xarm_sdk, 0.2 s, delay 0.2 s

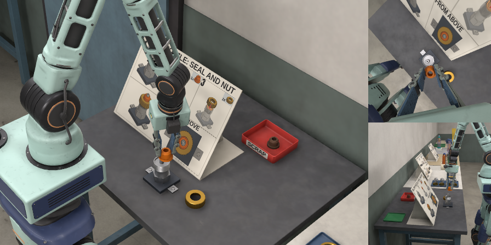R 322 -70 959, 9 19 -98, 90 -43 0, 29. Base. Camera -503 -1013 2111, 52 55 -65, 74 -67 3
arm.set_servo_cartesian([322.4, -69.9, 959.3, -179.8, -11.8, 64.5])
arm.set_gripper_position(177)
base.move(0.0, 0.0, 0.0)

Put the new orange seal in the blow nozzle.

arm.set_servo_cartesian([332.8, -43.6, 949.6, -179.8, -11.8, 64.5])
arm.set_gripper_position(0)
base.move(0.1, 0.0, 0.0)
